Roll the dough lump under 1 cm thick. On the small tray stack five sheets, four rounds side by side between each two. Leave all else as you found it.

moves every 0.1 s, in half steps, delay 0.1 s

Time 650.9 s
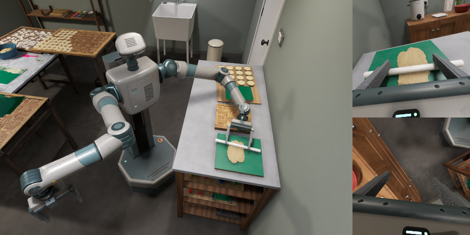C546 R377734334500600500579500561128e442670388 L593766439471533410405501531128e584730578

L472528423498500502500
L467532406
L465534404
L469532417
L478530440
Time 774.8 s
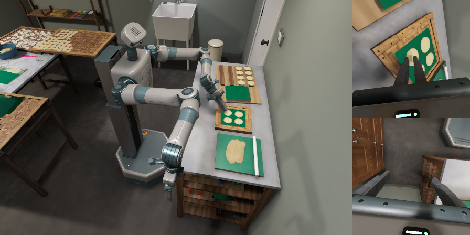C546 R496734361500600500526500597128e515669444 L590769523557575466564433462014e552715631

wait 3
L499498504
hold
hold
L497500504
hold
hold
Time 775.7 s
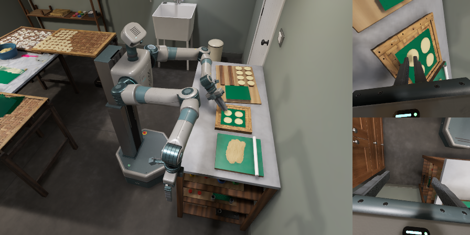C546 R496734361500600500526500597128e515669444 L590769524557575466564433462014e552715631

hold
L494484503
L489468509500498500504
L489448521497490504500
L495442536495480507509
L511452548492462515500
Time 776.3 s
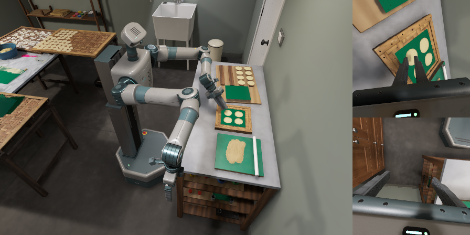C546 R496734361500600500526500597128e515669444 L588764526558575467566434464026e552712633

L528468558489448521509
L542484562488438527500
L545492565486434526509
L545494565486432526500
L545494565486432526508e503494494
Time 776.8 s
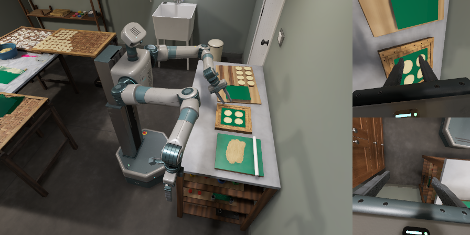C546 R496734361500600500526500597128e515669444 L595759537555582483583444499044e552710633

L543494565486432526500e503492492
L543494565486434526509e506488489
L544494563488434527500e506492487
L544494563488434527509
L544492561486432526500
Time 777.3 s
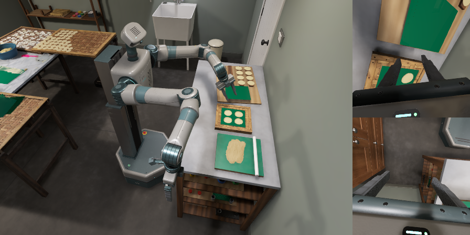C546 R496734361500600500526500597128e515670444 L604758549543590497583461540062e552709633

L542494560486432526508
L540494560486432526500
L540494560486434526509
L540492558486434526500
L540494558486434526509
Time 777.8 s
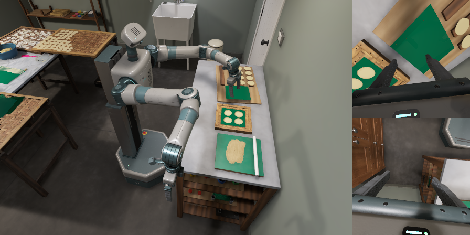C546 R496734361500600500526500597128e515669444 L613757561524597504559482578088e553708630

L537496552488434525500
L534504547488436525503
L529518540491448521500
L524532534492460515500
L515542522
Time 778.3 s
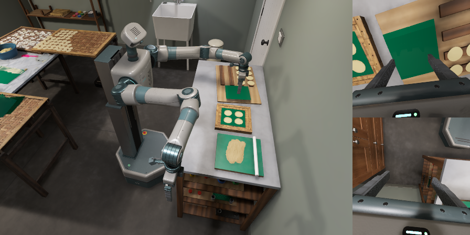C546 R496734361500600500526500597128e515669444 L622757572503600502520498598100e555707624

L508542513
L503530506
hold
hold
hold
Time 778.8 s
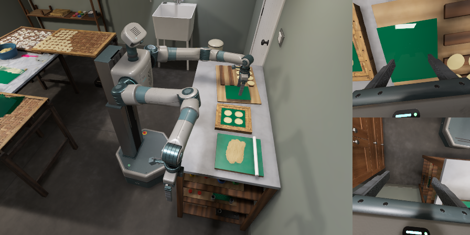C546 R496734361500600500526500597128e515669444 L624765575499600500510500599100e555710623

hold
L496508501
L495518503e501504496
L495522503
L497520504
L498514502
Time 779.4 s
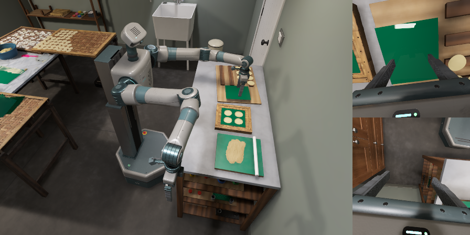C546 R496734361500600500526500597128e515669444 L624768575500600500510500599100e554711624

L498510500500498500500
hold
hold
L498508502500500500490
L498508502500500500490
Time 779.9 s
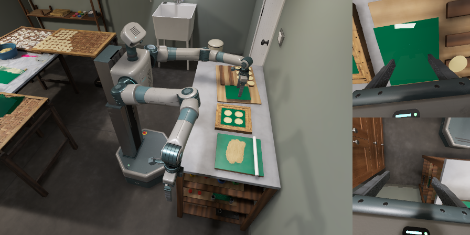C546 R496734361500600500526500597128e515669444 L624768575500600500510500600100e554711624

hold
L498508502500500502503
L498506502500500502497
L498502502
L498498502500500500490
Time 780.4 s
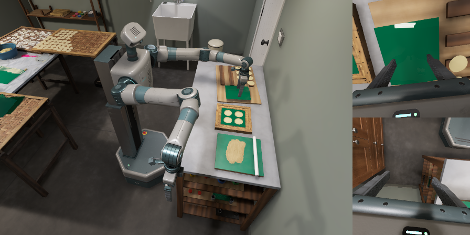C546 R496734361500600500526500597128e515669444 L624768575500600500510500600093e554711623

L498498502500500500490
L498498502500500500490
L498498502500500500490
L496498501500500500490
L496498501500500500490
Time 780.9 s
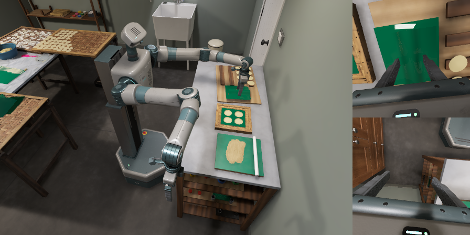C546 R496734361500600500526500597128e515669444 L624768575499600500510500600065e554711623

L498498502500500500490
L498498502500500500490
L498500500500500500490
L498500500500500500490
L498500500500500500490
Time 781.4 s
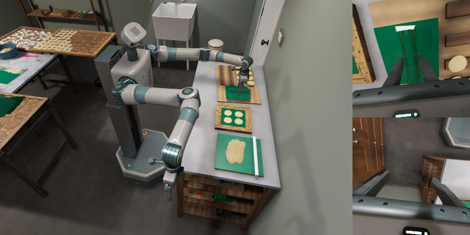C546 R496734361500600500526500597128e515669444 L624768575499600500510500600041e554711623

L498500502500500500490
hold
hold
L498484502500500498503
L498464500
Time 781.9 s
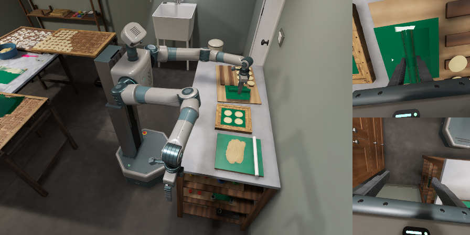C546 R496734361500600500526500597128e515669444 L624768575499600500510500600035e554711623

L497428495
L492406487
L480410455498502500500
L469434419500504502500
L459464389500506502500e514482431
